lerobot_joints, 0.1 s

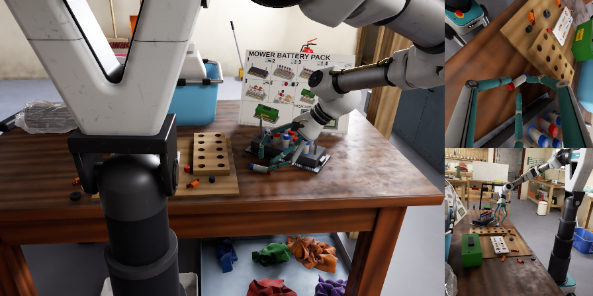R joints 37 65 -68 98 100 -42 -2, 493 -271 45, 17 59 -79, 94 15 31, 40, tips 0 -26 200, 23 13 199, -23 13 200. Torso joints 480. Base. Camera -447 -154 596, 88 2 -47, 3 -100 0
{"j1.pos": 37.3, "j2.pos": 65.4, "j3.pos": -68.3, "j4.pos": 98.4, "j5.pos": 100.0, "j6.pos": -42.1, "j7.pos": -2.0, "grip.pos": 23, "thumb_x.pos": 0.0, "thumb_y.pos": -26.5, "thumb_z.pos": 199.8, "index_x.pos": 22.7, "index_y.pos": 12.9, "index_z.pos": 199.4, "middle_x.pos": -23.1, "middle_y.pos": 13.4, "middle_z.pos": 199.8, "t1.pos": 479.5, "forward.pos": 0.0, "left.pos": 0.0, "turn_left.pos": 0.0}

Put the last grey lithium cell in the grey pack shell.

{"j1.pos": 34.8, "j2.pos": 64.7, "j3.pos": -65.8, "j4.pos": 94.2, "j5.pos": 108.5, "j6.pos": -41.2, "j7.pos": -10.5, "grip.pos": 23, "thumb_x.pos": 0.0, "thumb_y.pos": -26.9, "thumb_z.pos": 199.9, "index_x.pos": 23.2, "index_y.pos": 13.1, "index_z.pos": 199.2, "middle_x.pos": -22.9, "middle_y.pos": 13.9, "middle_z.pos": 199.1, "t1.pos": 479.5, "forward.pos": 0.0, "left.pos": 0.0, "turn_left.pos": 0.0}
